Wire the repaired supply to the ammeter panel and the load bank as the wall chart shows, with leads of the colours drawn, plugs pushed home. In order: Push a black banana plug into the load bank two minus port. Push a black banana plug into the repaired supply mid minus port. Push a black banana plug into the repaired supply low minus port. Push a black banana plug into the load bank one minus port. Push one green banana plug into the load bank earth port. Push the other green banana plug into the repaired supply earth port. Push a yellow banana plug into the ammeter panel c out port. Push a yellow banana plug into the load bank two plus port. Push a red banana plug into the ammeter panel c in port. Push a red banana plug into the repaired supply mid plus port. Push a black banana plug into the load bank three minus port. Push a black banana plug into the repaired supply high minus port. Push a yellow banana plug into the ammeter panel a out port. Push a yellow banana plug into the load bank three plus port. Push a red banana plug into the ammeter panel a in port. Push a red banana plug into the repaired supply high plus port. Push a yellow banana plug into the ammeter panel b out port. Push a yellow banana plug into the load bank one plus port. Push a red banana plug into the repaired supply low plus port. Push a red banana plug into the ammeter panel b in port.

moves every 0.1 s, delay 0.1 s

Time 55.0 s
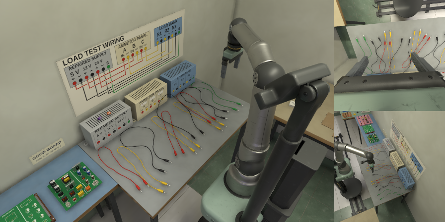C542 R579666502500600500432500426110e586612412

hold
B500495500
B500483500
B500468500
B500455500
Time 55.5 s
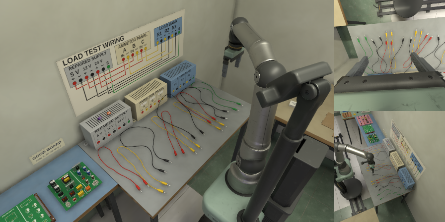C542 R584666507500600500432500426110e591612417

B500448501
B500449501
B500455500
B500466500
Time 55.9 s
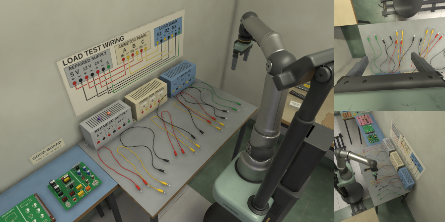C542 R597666522500600500433500426110e602612430

B500482500
hold
hold
hold
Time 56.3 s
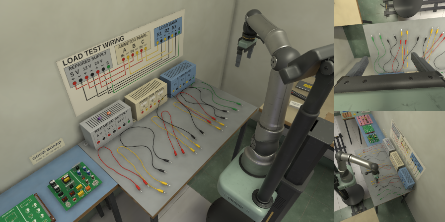C542 R602666527500600500433500426110e609612437

hold
hold
R495500500501495501460
R489501499501489501460
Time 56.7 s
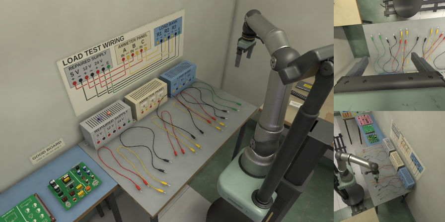C542 R602666527500600500433500425109e608612437

R480502497502481503460
R470505496503472505460
R461511494502465506471
R455517492502460506500
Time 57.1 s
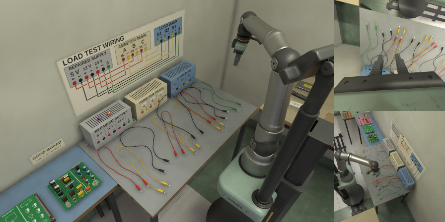C542 R591668525494600502463500407026e608612435

R454524490501458507500
R456528488500458508500
R459533487498458508500
R462536486497458508500
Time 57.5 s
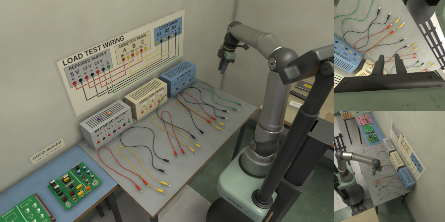C542 R569681519482598493534499406026e606613438

R466539485497459507500
R470541484496458506500
R473542484494458505500
R476544484493458505500
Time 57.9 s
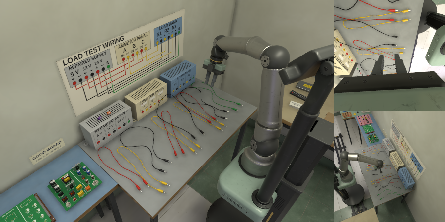C542 R557697513483596477579499439026e602615445

R481545484493458504500
R484546484493458502500
R487548485493459501500
R491548486493459500500
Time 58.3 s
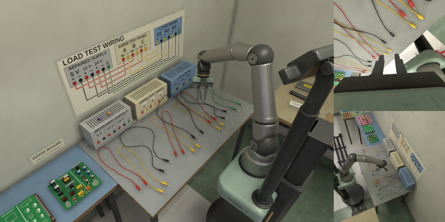C542 R548721505503591459600500508026e593624465

R495548486494462499500
R498547488495468498500
R501540490497477498500
R502531493498486499500e494515517
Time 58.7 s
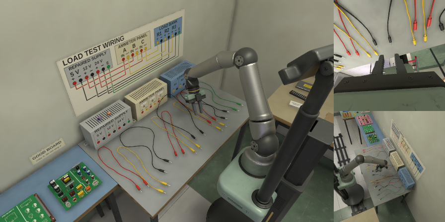C542 R547741500527587458584500554026e584634477

R502521495499494500500e502511514
R502513498e504506509
R501505498501500500500e503502504
R501501500e501500501
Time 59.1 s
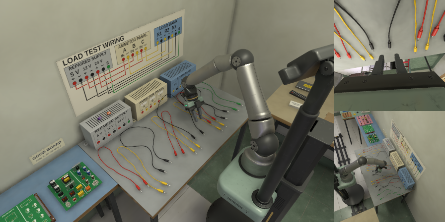C542 R547747498529586459581500559026e585637481

hold
R499500500
hold
R500500500
hold
R502504498
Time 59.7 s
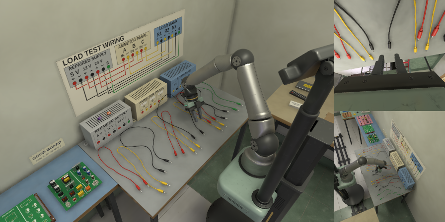C542 R548747498529587460581500559026e585637481

R503509496
R506517493500501500500
R508525490e506510513
R508528489e506513515
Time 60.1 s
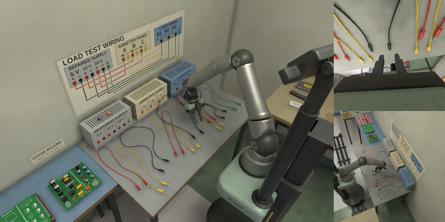C542 R549752496529587460581500558026e585638482

R507527491
R505520493500500500500
R503513496
hold
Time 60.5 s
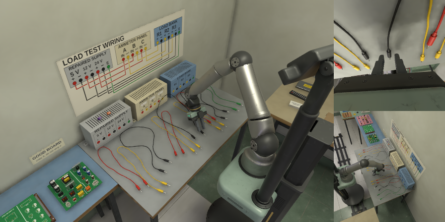C542 R552763492529587459582500558026e586643487

R500501499
R500500500
hold
hold
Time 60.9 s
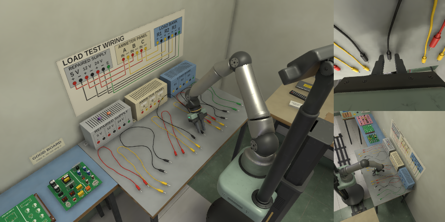C542 R553764492529587459582500558026e585643488

R500502500
R500504500
R500504500
R500503500
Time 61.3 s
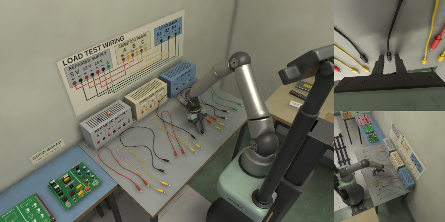C542 R553766492529587459582500558026e585644488

R500503500
R500503500
R500500500
hold
hold
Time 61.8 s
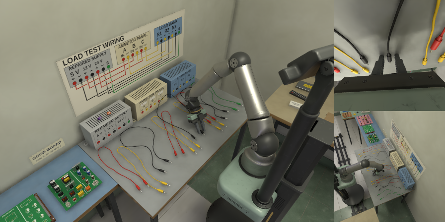C542 R553766492529587459582500558026e585644489

hold
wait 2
R500500500500500500474
hold
hold
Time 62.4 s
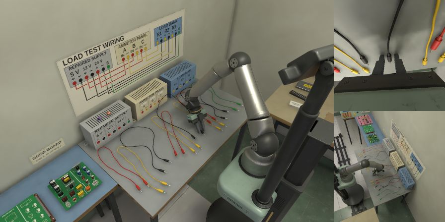C542 R553766492529587459582500558011e585644489

hold
R500499500
R500495500500501500500
R500489502500503500500
R500480506500509500500
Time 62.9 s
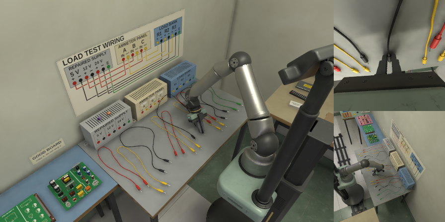C542 R553763492528587459583500556011e586643488

R501474512500518500500
R502471522499528500500
R502471533499536500500
R502476541500540500500
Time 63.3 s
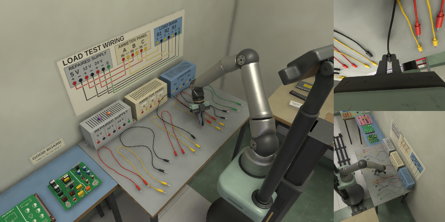C542 R553753500513586452596500527011e592639485

R501481545500543500500
R500486549500543500500
R500490551500543500500
R499493553500544500500
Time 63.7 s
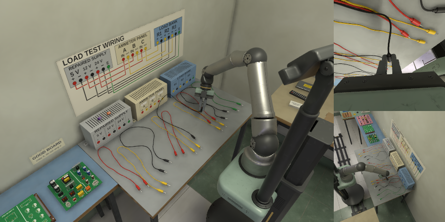C542 R553744523478586455589499454011e602639487

R498496554501544501500
R497499554501543501500
R496501555500543500500
R495504556500544500500
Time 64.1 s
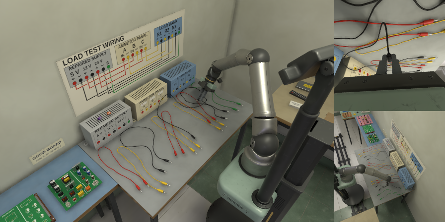C542 R552743544456586475549499413011e605641490

R493506555501544500500
R492508554501544499500
R490511553501543499500
R487514551501541499500
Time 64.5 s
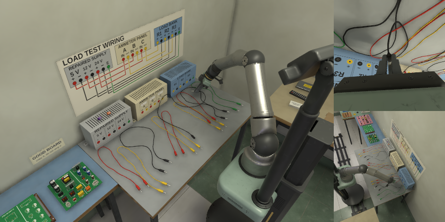C542 R548746569451587507483499401011e602644493

R486517545501538500500e462517506
R486516535501530500500e463517504
R487514525501520499500e471516504
R490511515501510499500
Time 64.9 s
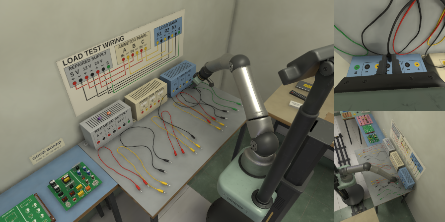C542 R543752587461587531437499423011e588651495

R493508507501504499500
hold
hold
hold
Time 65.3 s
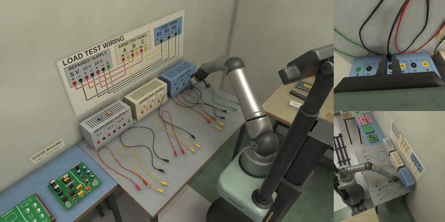C542 R540755590464587534432500427011e582655497

R495500503
R492500507
R491500508500499500500
R492500507
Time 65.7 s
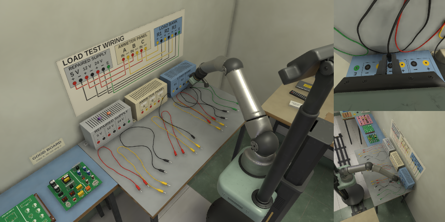C542 R538755592463587534432500427011e581657497

R495500506
R497500503
R497500503
R495500504
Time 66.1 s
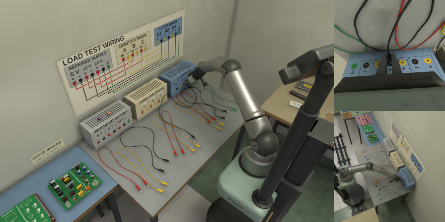C542 R536755594463587534432500426011e579660498

hold
hold
hold
R496500503
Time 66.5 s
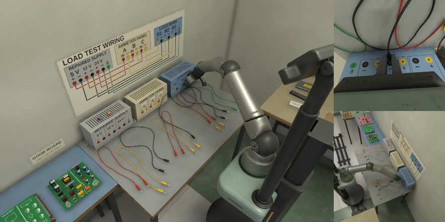C542 R535755595463587534432500426011e579661499

R493500506
R492500507
R492500507
R492500507
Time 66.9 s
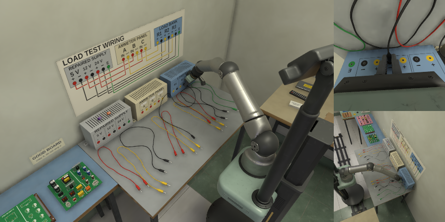C542 R533755596464587533433500426011e577664500

R492500507
R496500503
R498500502
hold
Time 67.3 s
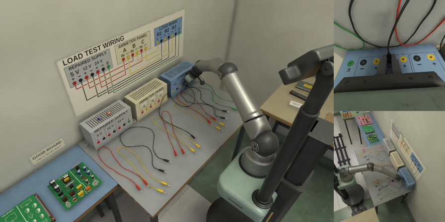C542 R532755597464587533432500426011e576665500

R498500501
hold
hold
R500500500500500500500
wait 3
R500500500500500500515
hold
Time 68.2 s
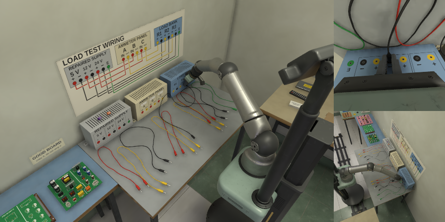C542 R532755597464587533432500426023e577664499

hold
hold
R500499499
R502495497500500501500
R503489493501499501500
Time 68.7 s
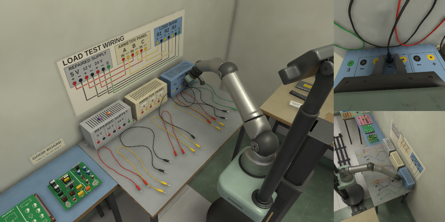C542 R532755597464587533432500426026e577663499

R506484485501498500500
R506481475500494500500
R505480463499486500500
R502483453499476500500
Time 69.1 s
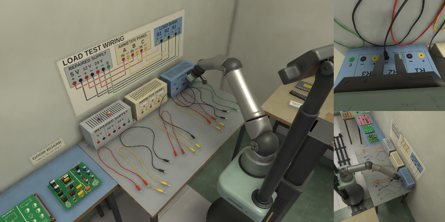C542 R535747588461586531438500422026e583651493

R499487446500466500500
R498491443500459500500
R498494441499456500500
R498497441499456500500
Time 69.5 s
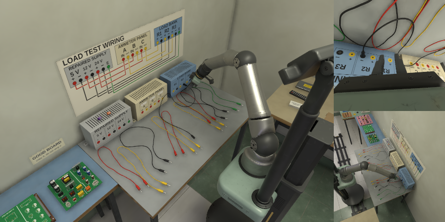C542 R535742567451587512478501402026e593643490

R498499441499455500500
R498501441499455500500e500497497
R499503441499455500500
R499504442499455500500
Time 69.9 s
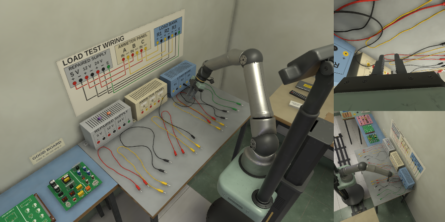C542 R535742538457587475552501414026e597640488

R500506443500455500500
R500507444500455500500
R500508445499455499500
R501510447499455499500
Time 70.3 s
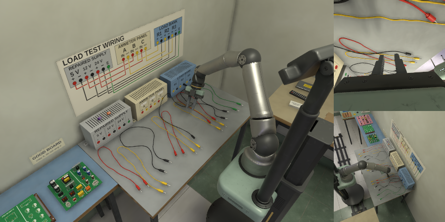C542 R535744513483587453594501466026e592639486

R501513449500456500500
R502513454500458500500
R503512463500462499500
R502511474500469499500
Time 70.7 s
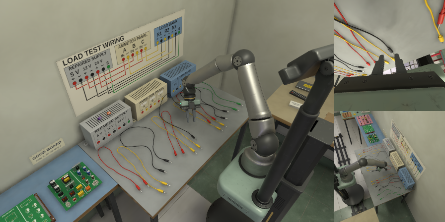C542 R536750492515587453595500531026e584639483

R501508484500479500500
R501505490500488500500
hold
hold
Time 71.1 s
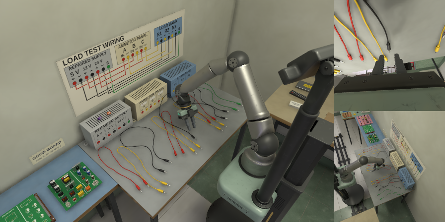C542 R537753485528587459583500556026e580639482

hold
R500503499
R501508498
R502514496
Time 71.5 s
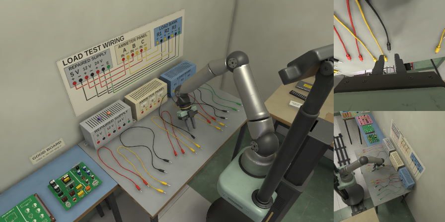C542 R537754485528587459582500557026e580640483

R503519495
R503521495
R503521495
R502516496
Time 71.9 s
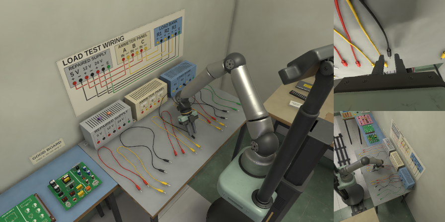C542 R539763482528587459582500557026e578644485

R501509498
R501504499
hold
hold
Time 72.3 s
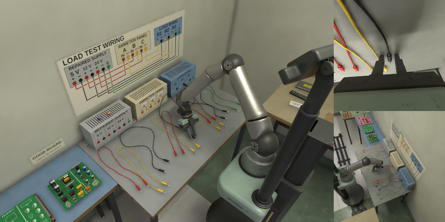C542 R539766482528587459582500557026e577645486

hold
R500500500500500500474
hold
hold
hold
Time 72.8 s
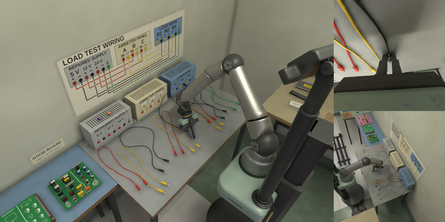C542 R539766482528587459582500557011e577645486

R500497500e498497497
R499493500e500495495
R495486498500504500500e503492493
R489477496500511500500
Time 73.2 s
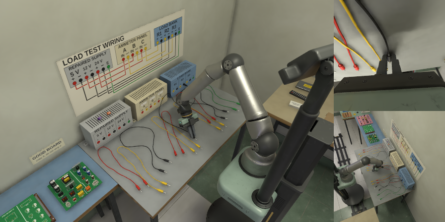C542 R538764481528587459583500556011e577643484

R478471492500521500500
R465470488499530500500
R454473485499537500500
R447478484500541500500
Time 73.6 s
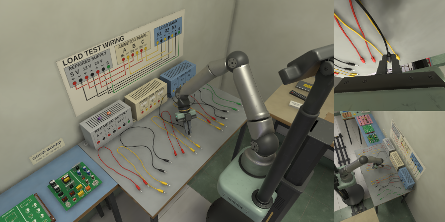C542 R526751477511587451598500522011e579637479

R444484485500543500500
R442488488500544501500
R441491490500544501500
R441493491500544501500
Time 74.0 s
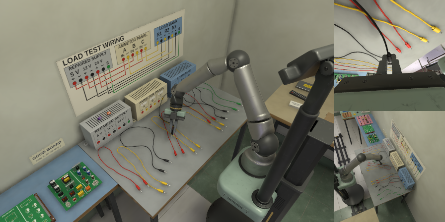C542 R501744471479587455590500457011e576633471

R441497493500544500500
R442499495501544500500
R443501497501543501500
R446504500501541500500
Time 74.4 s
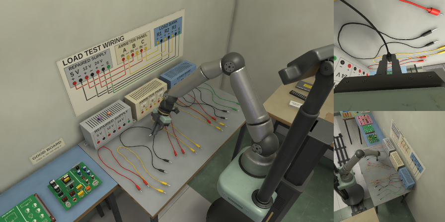C542 R479743468458587474552499414011e568632463

R448506503501540500500
R449507504501539500500e454515450
R452509506501539500500e453523447
R454513511501539500500e450534442
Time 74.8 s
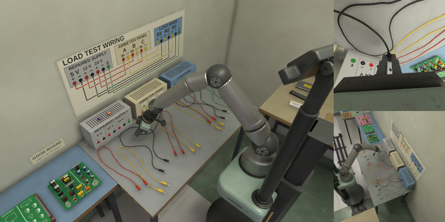C542 R453745469451587506485499401011e545639438

R455515512502537500500
R461515513502530500500
R470514513502522501500
R482512511501513501500
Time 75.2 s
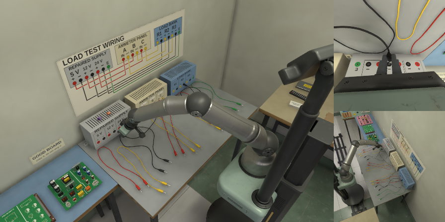C542 R435752474461587529439499421011e527659420

R490509507501506500500
R496505504
hold
hold
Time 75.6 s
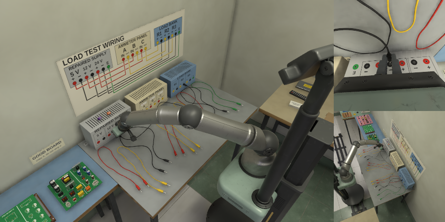C542 R431755476463587534432500427011e525664419

R500500500
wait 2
R497500503
R495501506
R494501507
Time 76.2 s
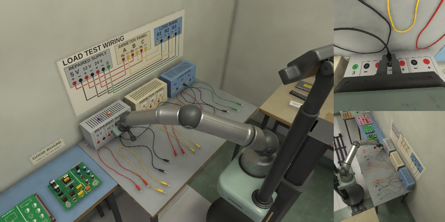C542 R430755477463587534432500426011e524665420

R495499505
R497500503
hold
hold
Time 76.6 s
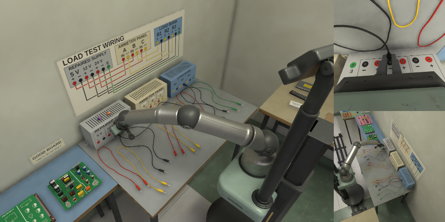C542 R428755479463587534432500426011e523667421

R497500503
R494500506
R492500508
R492500507
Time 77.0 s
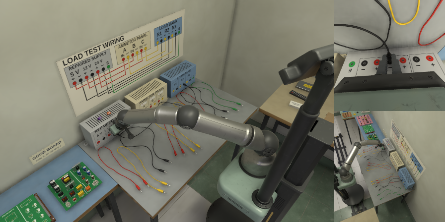C542 R427755480464587533432500426011e522669423

R492500507
R492500508
R496500504
R498500502
